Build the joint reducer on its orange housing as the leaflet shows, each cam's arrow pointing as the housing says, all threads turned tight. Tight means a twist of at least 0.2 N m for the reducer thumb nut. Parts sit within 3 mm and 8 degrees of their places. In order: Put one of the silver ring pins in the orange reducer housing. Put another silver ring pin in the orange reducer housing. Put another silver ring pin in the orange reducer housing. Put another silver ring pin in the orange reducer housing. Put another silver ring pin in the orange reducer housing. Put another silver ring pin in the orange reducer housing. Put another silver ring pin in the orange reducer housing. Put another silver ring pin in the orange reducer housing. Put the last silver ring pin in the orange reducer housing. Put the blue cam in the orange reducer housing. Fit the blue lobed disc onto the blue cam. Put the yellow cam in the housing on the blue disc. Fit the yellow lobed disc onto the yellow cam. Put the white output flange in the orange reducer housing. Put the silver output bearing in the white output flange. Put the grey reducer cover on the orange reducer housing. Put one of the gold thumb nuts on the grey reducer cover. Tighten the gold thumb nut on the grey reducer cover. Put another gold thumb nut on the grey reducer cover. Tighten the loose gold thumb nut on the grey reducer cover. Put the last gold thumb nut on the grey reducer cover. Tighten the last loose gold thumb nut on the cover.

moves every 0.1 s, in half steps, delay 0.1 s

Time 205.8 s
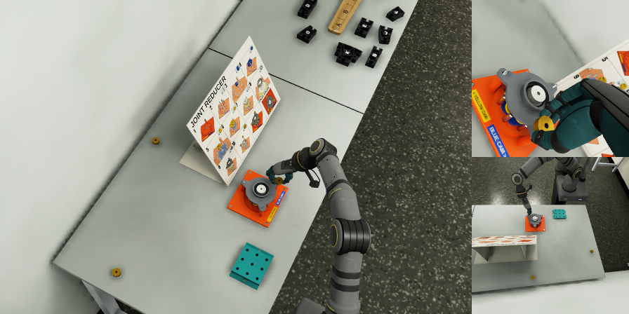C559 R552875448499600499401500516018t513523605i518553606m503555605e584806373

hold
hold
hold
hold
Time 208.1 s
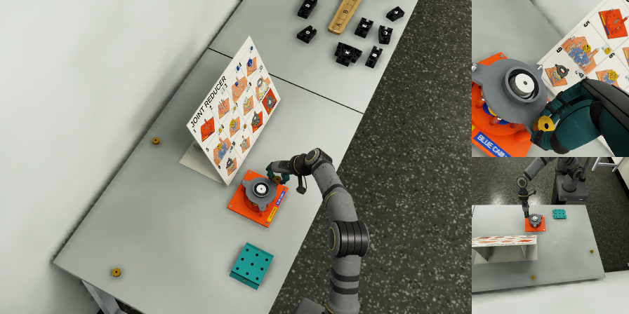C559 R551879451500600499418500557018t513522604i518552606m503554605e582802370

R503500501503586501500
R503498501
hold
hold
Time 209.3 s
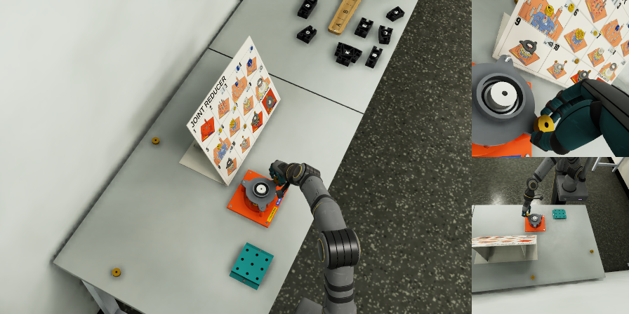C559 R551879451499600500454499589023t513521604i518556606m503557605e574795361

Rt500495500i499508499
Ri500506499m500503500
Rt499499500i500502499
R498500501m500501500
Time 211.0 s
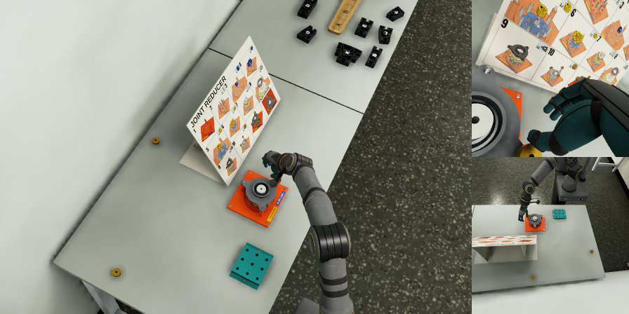C559 R547879460500600500454500589028t517522603i517563605m503563605e571801367

R526502467t494493501
R509502460t496490502
R488502459t500489502
R473502469t502490501
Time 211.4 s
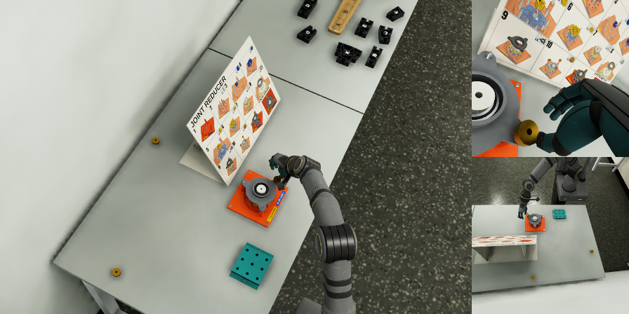C559 R552879457500600501454499589028t508522603i517563605m503563605e574798365

R460500482t505493501
R458500501t507497500
R463500519t506501500
R478500531t504503500
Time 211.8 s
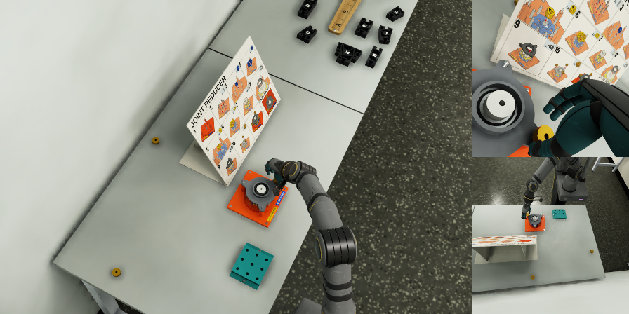C559 R547880453500600500454499589040t510510605i517563605m503563605e572797362

R493500539t502504500
R512500537t500505500
R526500529500498500500t499505500
R539500516t496505500
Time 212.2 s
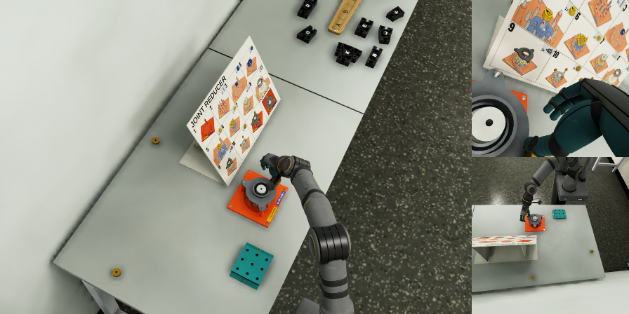C559 R545880458499600500454500589038t518512605i517563605m503563605e570800366

R545500500t493503500
R540500482t491499500
R529502465t490494500
R508504458t492489501
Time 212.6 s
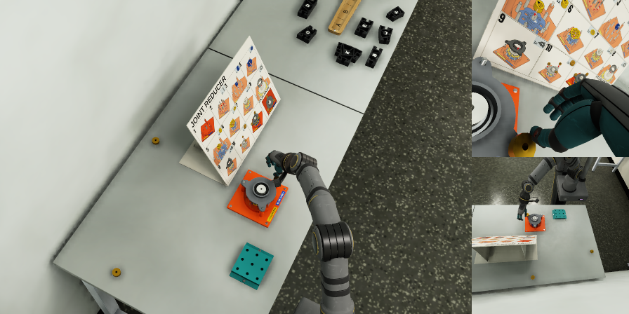C559 R550879460500600500454499589024t516526603i517563605m503563605e573800367

R489504456t497487501
R470502468t500488501
R460500482t504492501
R459500503t505497500
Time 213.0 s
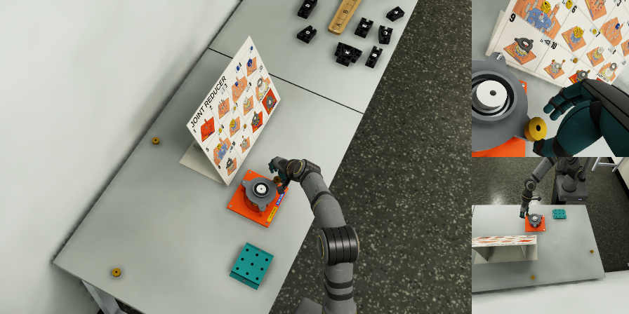C559 R551880454500600500453499588034t506516604i517563605m503563605e574797363

R465500520t505501500
R479500533t504503500
R493500539t502505500
R512500537t500507500
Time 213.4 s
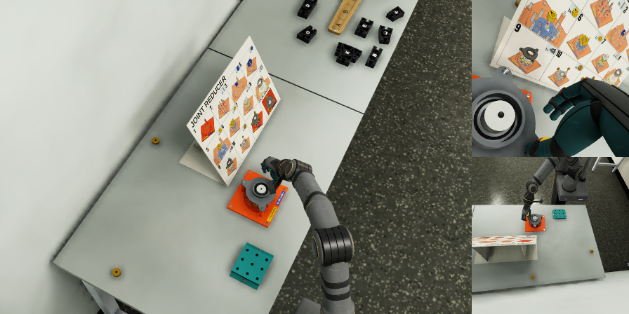C559 R545880455500600500453500588041t513509604i517563605m503563605e571798364

R527500531t498508500
R541500515t495508500
R547500501t492505500
R542502481t491500500
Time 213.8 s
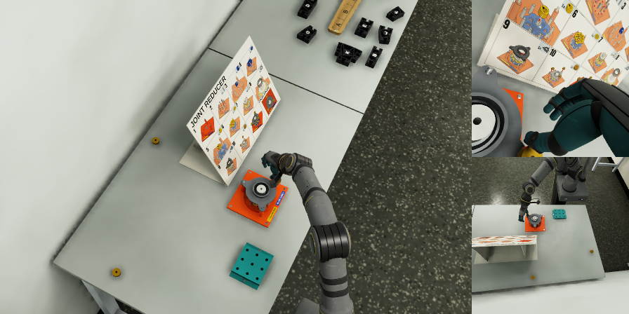C559 R547880460499600500453500588031t519519604i517563605m503563605e571801367

R528502468t491494500
R508502458t495491501
R488502459t498489501
R472502467t502490501
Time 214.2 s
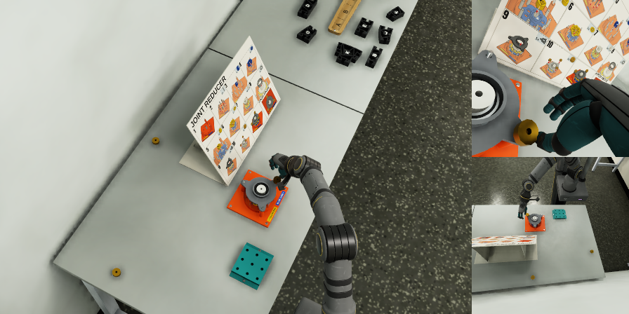C559 R552880457500600500453499588027t508523603i517563605m503563605e574798365

R460500482500498500500t504492501
R457500499t507496501
R462500517t508500501
R473500531t507504500
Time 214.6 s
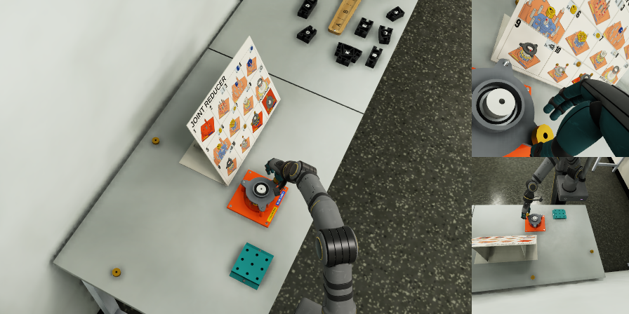C559 R548880453500600501453499588041t507509604i517563605m503563605e573797363

R491502540t505507500
R511500539t502507500
R528500533t499507500
R540500518t496505499
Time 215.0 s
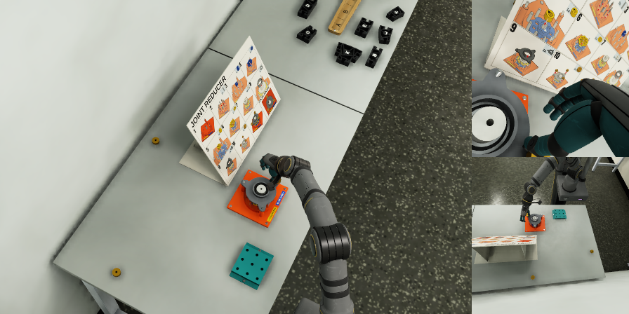C559 R545880458500600500452500588037t518513605i517563605m503563605e571800366

R547502499t493502499
R541502479t492499500
R530502462t492494501
R511502454t495491501
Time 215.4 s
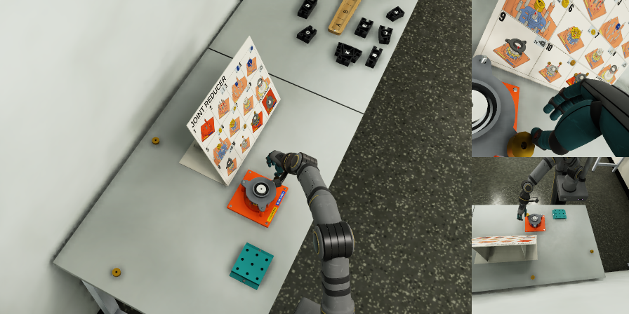C559 R550880460500600501453499588026t515524603i517563605m503563605e574800367

R490502454t498490501
R483500466t501491501
Rt502495501
Rt503499501
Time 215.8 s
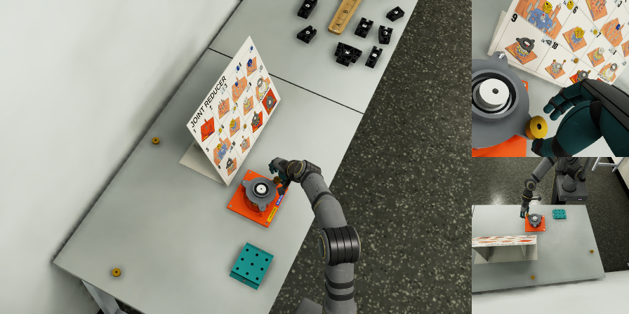C559 R551880453500600501453499588035t509514604i517563605m503563605e575797363

Rt503502500
Rt502503500
R500500500
R491500500t501502500
R477500498
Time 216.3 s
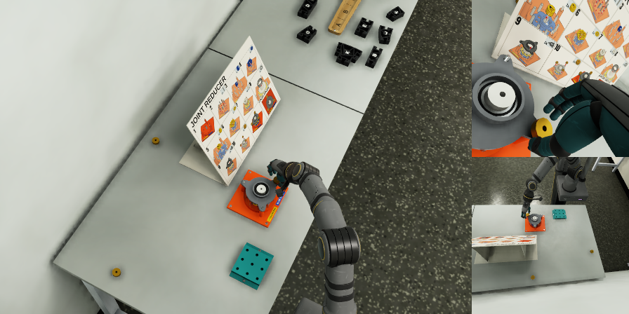C559 R550880452500600501453499588035t512515605i517563605m503563605e575796362

R464500505
R459500516
R469500531
R483500542t500503499
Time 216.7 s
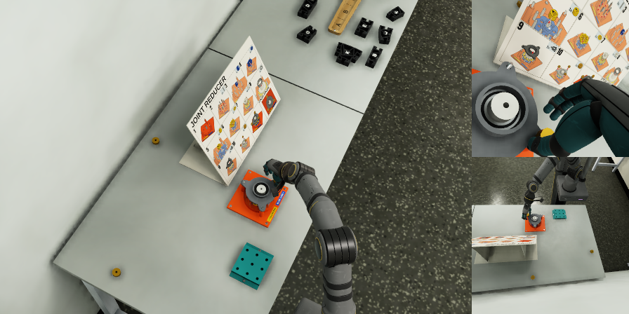C559 R546880453500600500453499588036t513514605i517563605m503563605e573797363

R504500543
R523500537
R537500524t498500500
R547500508t496499500
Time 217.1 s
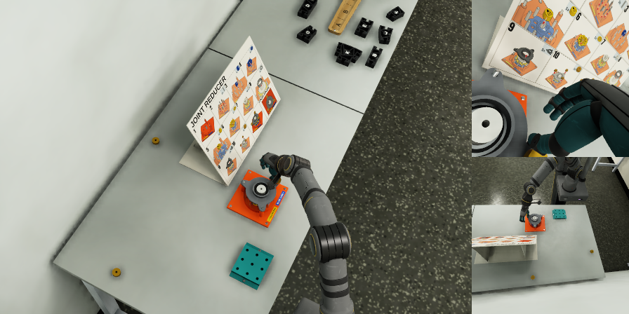C559 R545880459500600500453500588032t516518604i517563605m503563605e571801367

R544502489t495497501
R536502469t494495501
R519502457t496492501
R496500453500498500500t498491501
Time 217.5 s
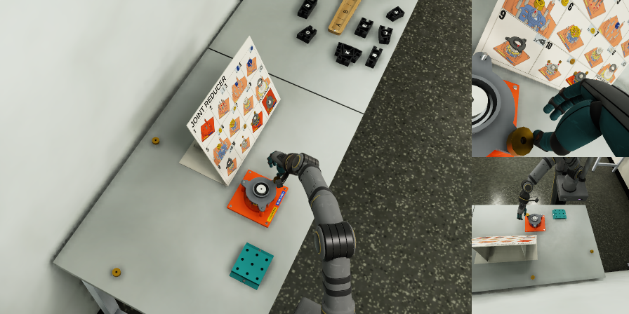C559 R551880460500600501453499588027t513523603i517563605m503563605e574800367

R488500459t501493501
R488498468
R495498478t503499500
Rt502502500
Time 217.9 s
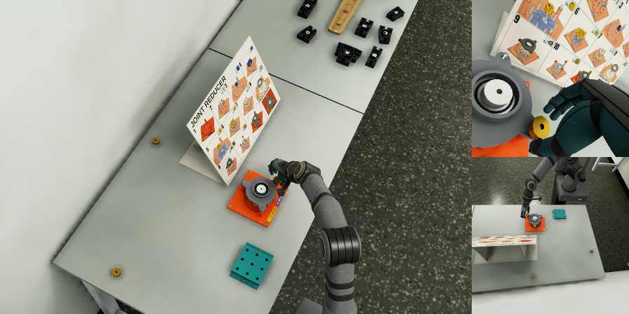C559 R551880453500600501452499588037t510513605i517563605m503563605e575796362

Rt502503499
Rt501503500
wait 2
Rt500505500i500495500m500495500
Rt500510500i500490501m500489500
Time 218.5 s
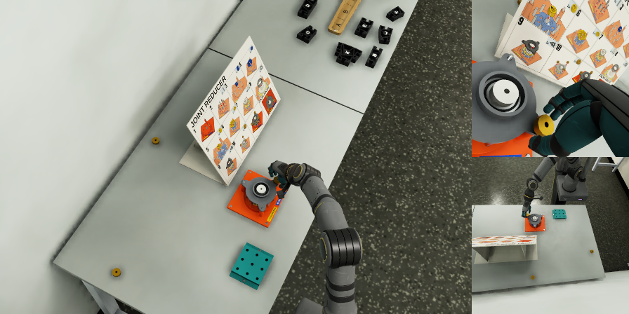C559 R551880451500600501452499588034t512516605i517563605m503563605e575795361

Rt501506499i500498500m500499500
Rt502518495i500490497m500495498
Rt500499500i500496500m500499500
Rt501512497i500491498m500494499
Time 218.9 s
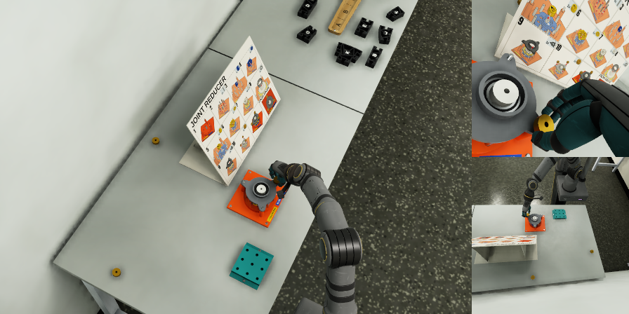C559 R551880451500600500452499588019t513524604i518556605m503556605e575795361

Rt503526490i499482494m501491497
Rt505538480i499475488m501487494
R500500500500508500500
R500500500499524498500t506537480i499474488m500487495
R500500500499538498500i499475488m500488495
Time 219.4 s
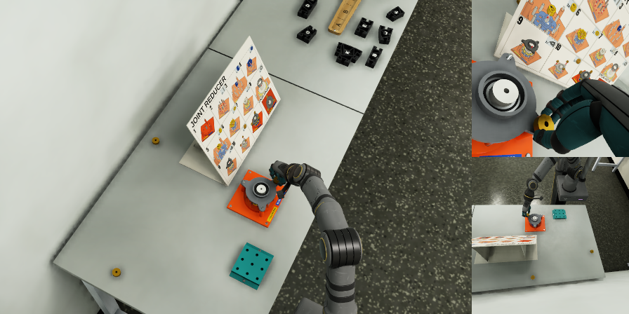C559 R551880451500600500453499588016t512525604i518554605m504554604e575795361

R501500502499546498500t506534483i499476490
R501500502500550500500t506530486i498479491m501490496
R501500502500552500500t506527489i499481493m501491497
R503500501500552500500t505524490i501483494m501493497
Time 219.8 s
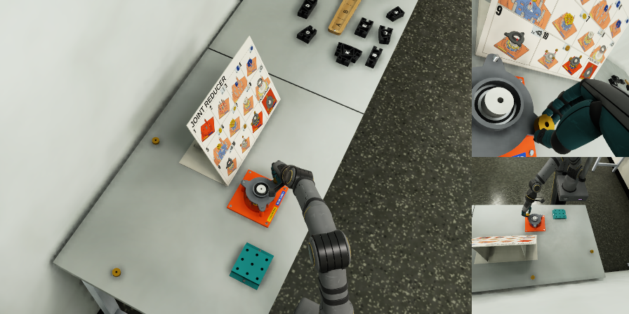C559 R551880451500600500476500597017t511525604i514555605m503554605e569795359

R504500500500552500500t504522492i503484495m501494498
R503500501500552500500t504520493i500485495
R503500501499552498500
R503500501499552498500t505520493
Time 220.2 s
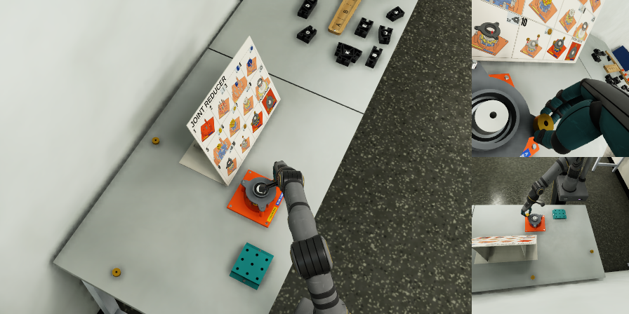C559 R551880451499600500504500600017t511525604i519554605m504554605e558796356

R504500500501552497500t506522492
R504500500502554499500t507524491i498484494m500492497
R504500498502554499500t507525490i498483494e428550487
R504500498500544500500t508525490
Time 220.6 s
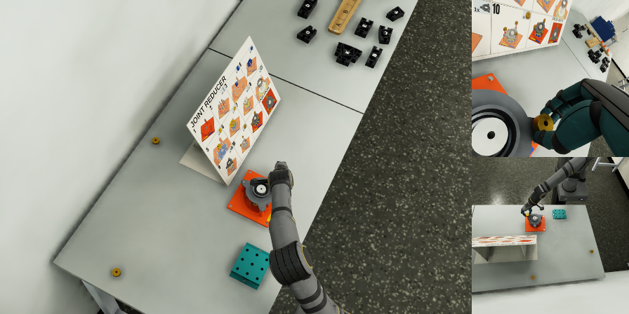C559 R551880451500600500527500596017t510525604i519554605m504554605e546802353

R504500498499530498500
hold
hold
Rt509524491
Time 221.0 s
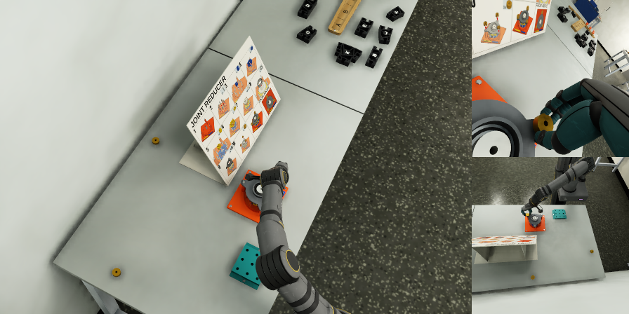C559 R551880451500600501545500589017t510525604i518554605m503555605e539807352

hold
Rt509523491i498484494
R505500497500512500500
R505500497500524500500t503521492i499485495
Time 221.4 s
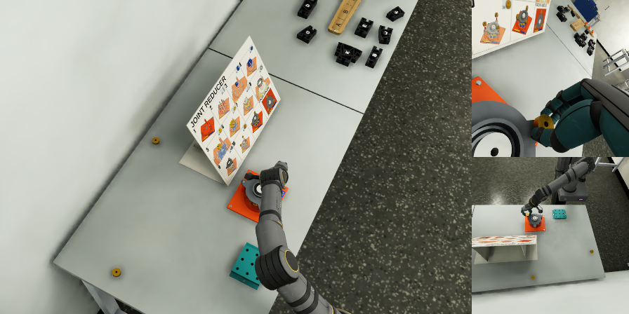C559 R551880451500600501546499589016t515525604i518554605m503555605e539807352

R505500497500534500500t502521492
R507500496497536499500i499485494
R507500496497528499500
hold
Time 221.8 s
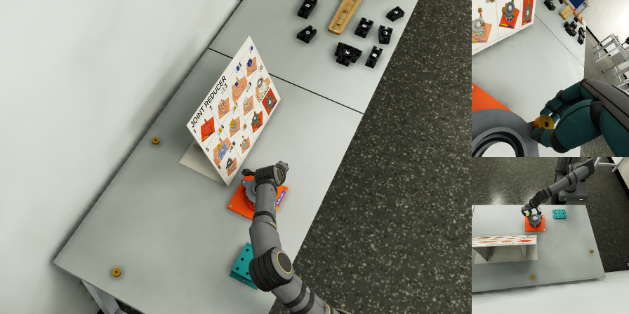C559 R550880451500600501559499581016t514525604i519553605m503556605e536811352

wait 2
Rt505522491m500489496
hold
R509502495498508501500
R509502495498520501500
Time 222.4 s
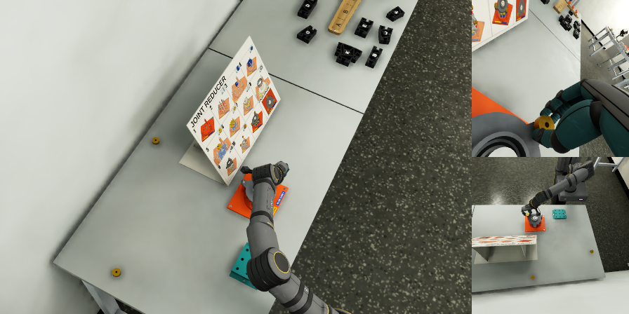C559 R550880451500600501563499578016t513525604i518553605m503556605e534813353

R508500494498530501500
R508500494498538501500
R508500494500534500500
hold
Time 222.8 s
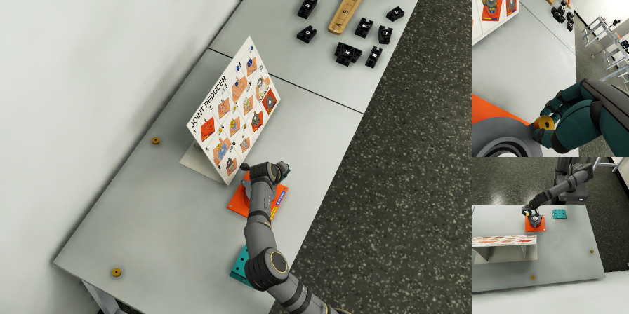C559 R550880451500600501571500570016t512525604i519553605m502556606e533816354

hold
R508500494497506499500
hold
hold
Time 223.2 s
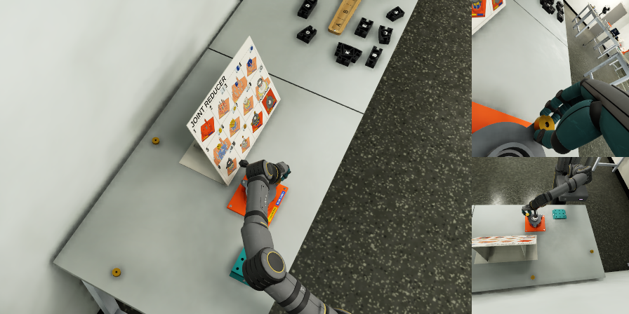C559 R550880452500600501577499563016t511525604i519553605m502555605e532818355

Rt508523491
Rt506517494i498489496m501492497
Rt502506499i499496499m500497499
Rt500499500i500501500m500501500
Rt500499500i500501500
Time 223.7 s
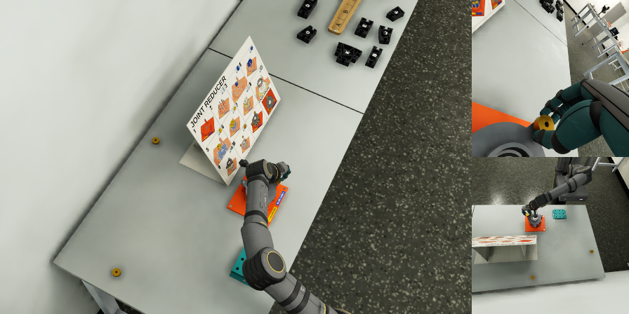C559 R551880451500600501578499563018t511524604i519554605m502555605e532818355

Rt500499500i500501500m500503500
Rt500499500i500501500m500503500
R500502500t500495500i500504500m500506500
Rt501493500i499506500
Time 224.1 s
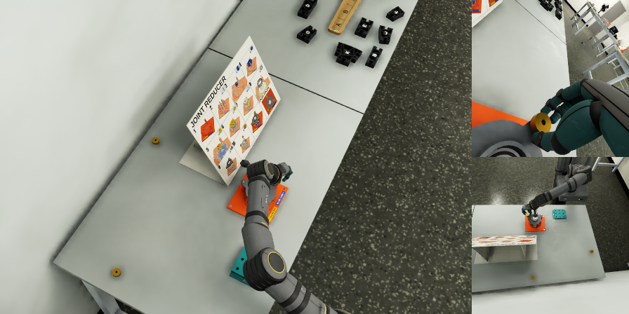C559 R552880451500600500578499562023t511522604i519557606m502558605e532818355

Rt501495500m501503500
Ri499502500
R500498500
R500486500
R497472499500498500500
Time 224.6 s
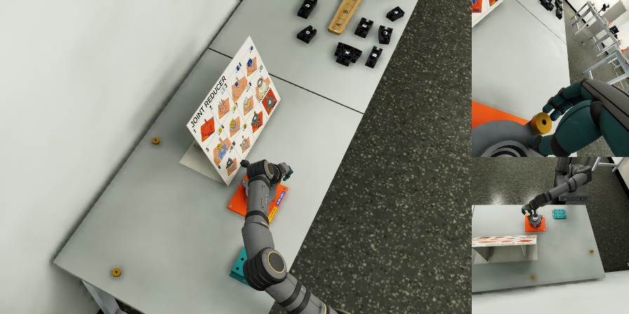C559 R551880451500600500578500562033t512516604i518562606m503562606e532818355

R482466491500490500500
R461470477500480500500
R429480457500466500500
R401490442500452500500
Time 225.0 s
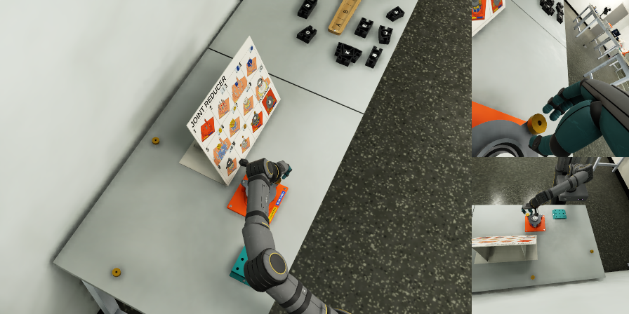C559 R549876450500600500576500565033t512516604i518562606m503562606e533816353

R379496429498442501500
R369500423498436501500
R365500420500432500500
R364500421500432500500e509466428
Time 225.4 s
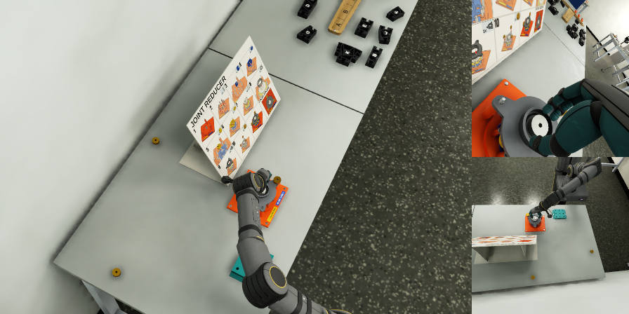C559 R533874440500600500555500584033t512516604i518562606m503562606e531809341

R365500418500432500500e511470438
R363500419498432501500e515474450
R363500419498432501500
R364498421498432501500
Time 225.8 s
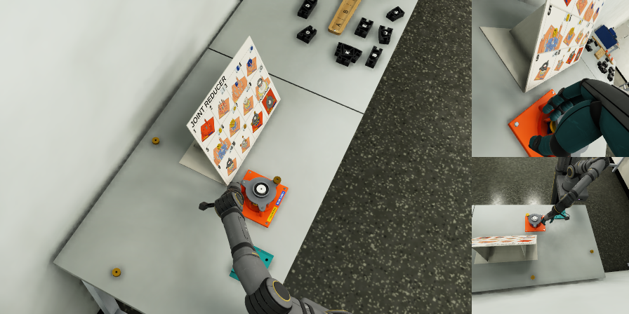C559 R511875427500600501520499598033t512516604i518562606m503562606e533804330

R364498421500432500500
R363498419500432500500
R363498419500432500500
R363500419498432501500
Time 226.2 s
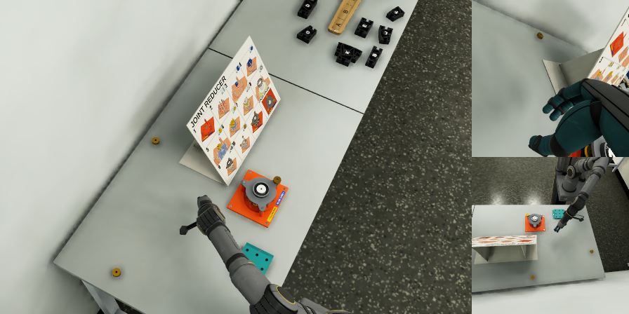C559 R490874415501600500484500599033t512516604i518562606m503562606e535802326

R364500421499432503500
R365500420499432503500
R365498420499430503500
R365498420498432501500
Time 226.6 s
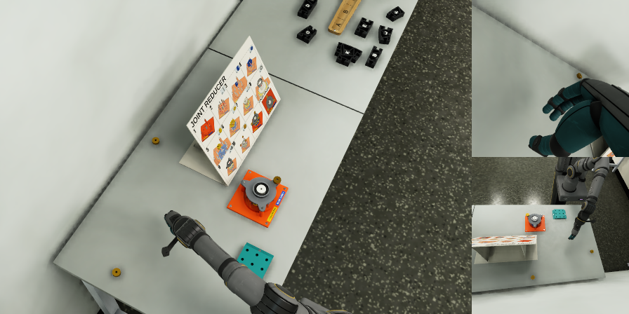C559 R468875402501600501449500586033t512516604i518562606m503562606e535802328

R365498423498432501500
R365500423498432501500
R365502423499432503500
R371510426499436503500
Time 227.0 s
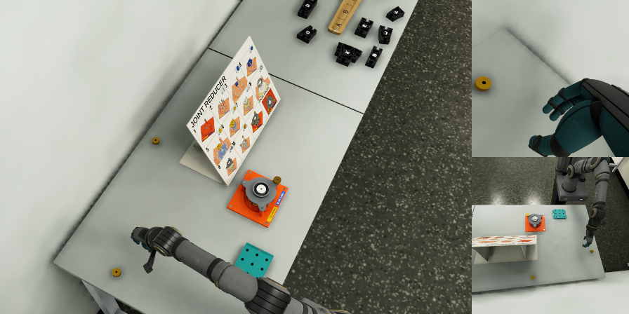C559 R446874389501600501421500561033t512516604i518562606m503562606e531807333

R397532442499448503500
R428556460498462501500
R461566480
R482560491
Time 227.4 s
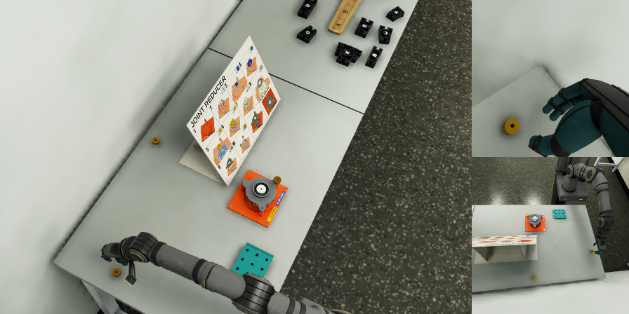C559 R429878379501600501406500534033t512516604i518562606m503562606e524820340

R494538496499496503500
R498520501
hold
hold
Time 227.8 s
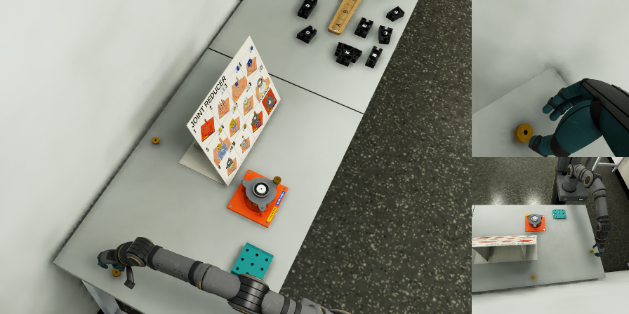C559 R426886378500600501405500530033t512516604i518562606m503562606e522825341

hold
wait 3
R503498501
hold
hold
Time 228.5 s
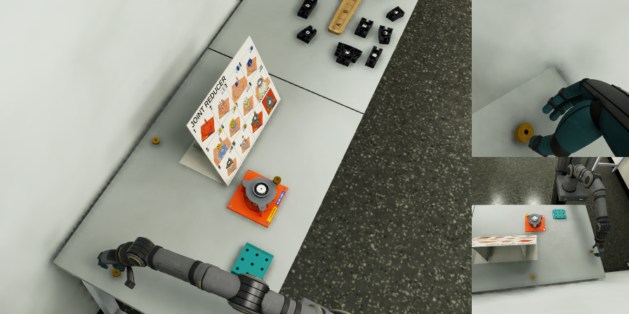C559 R426886378500600500405500530033t512516604i518562606m503562606e522825341

hold
hold
R502512499500484500500t500498500i499503500m500503500
R503526496500468500500
R503538496500462500500i500502500
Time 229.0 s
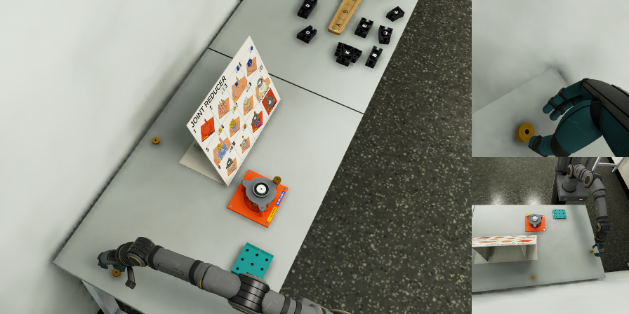C559 R426886378500600500404500529034t512516604i518562606m503563606e523825341

R503542496498468501500
R504540498498480501500
R502536499
R502524499
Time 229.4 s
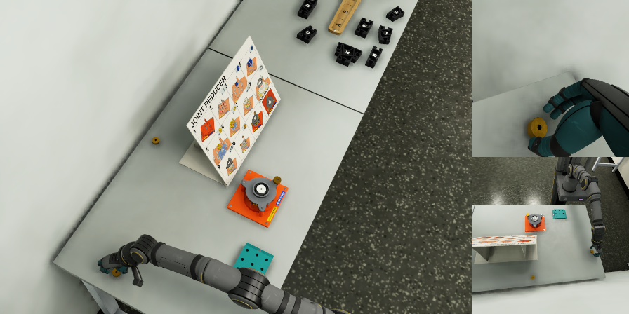C559 R427893377500600500401500510037t512515604i518564606m503565606e523829346

R501514502
hold
hold
hold
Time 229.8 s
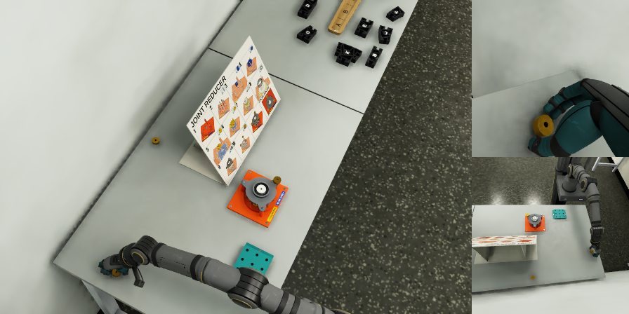C559 R427896377500600500400500510037t512515604i518564606m503565606e523830347

Rt501503500i500497500m500497500
Rt501505500i500494500m500494500
hold
Rt500504500i500494500m500494500
Rt500504500i500494500m500494500
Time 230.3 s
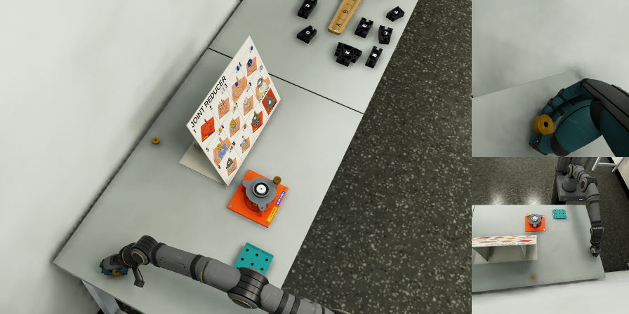C559 R427896377500600500400500510028t513519604i518559606m503560606e523830347

Ri500494500m500494500
Rt500504500i500494500m500494500
Rt500499500i500499500
Rt500504499i500497499m500499499
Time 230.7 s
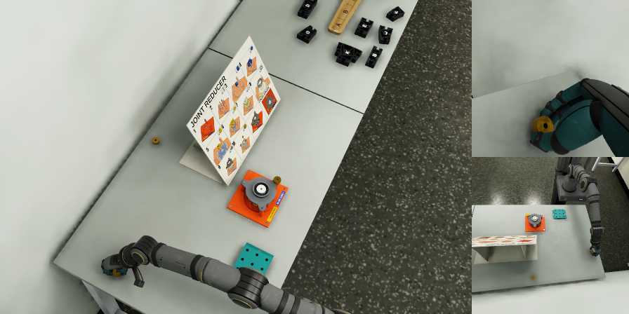C559 R427896377500600500400500510020t513521605i518554606m503554606e523830347

Rt500508498i499495498m500499498
Rt500507499i499496499
Rt500508499i500496499m500497499
R500496500
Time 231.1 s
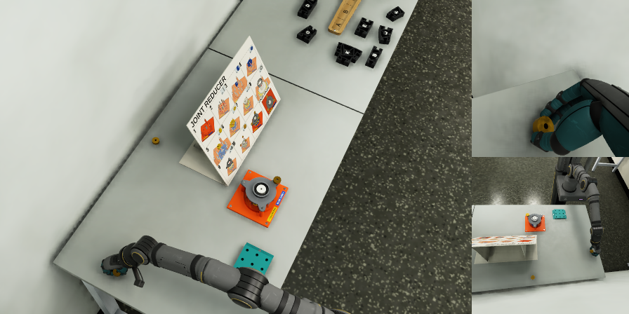C559 R427896377500600500400500510019t513521604i518553606m503554605e523830347

R500484500i500495499
R500466500
R501438502
R504416503
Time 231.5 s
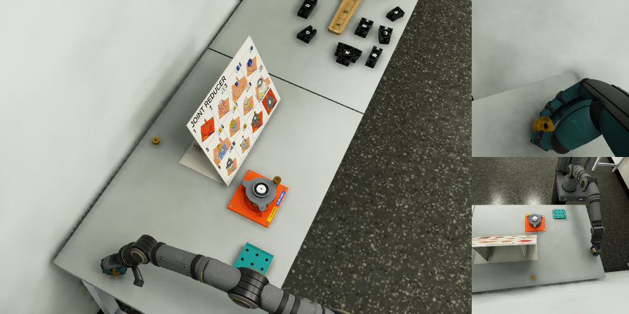C559 R426893377500600500400500510019t513522605i518553606m503554605e523830347

R518400509500496500500
R538394517500492500500
R576418535500486500500t501508498e552408510
R610448550500478500500
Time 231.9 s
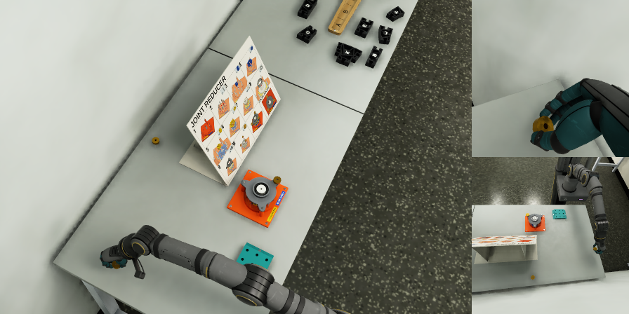C559 R429878378500600500400500507019t513522605i518553606m503554605e526823346

R636478561500474500500
R650492566500472500500
R654498566499470498500
R655498567499470498500
